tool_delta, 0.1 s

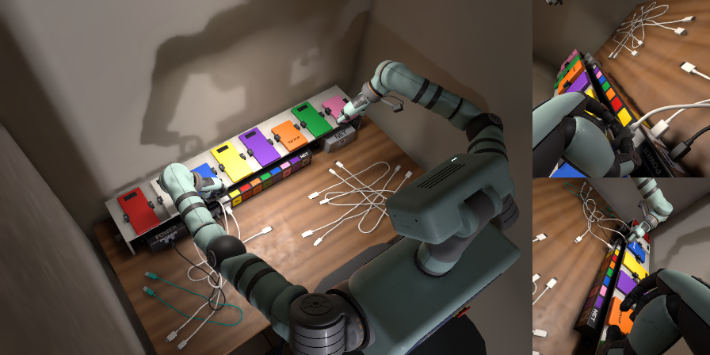R 276 1030 862, -3 100 8, -94 -1 -33, 11, tips 14 22 90, 14 56 91, 5 37 63. L -127 1180 682, 5 100 0, -84 4 -53, 0, tips 18 -31 89, 16 -49 91, 5 -38 53. Base. Camera 2074, 2 84 54, 100 -2 0

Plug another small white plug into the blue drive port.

R499500501500500500501t500500500i500500500m500500500 L496500500500500502501t499481489i504520484m500500500 B500500500
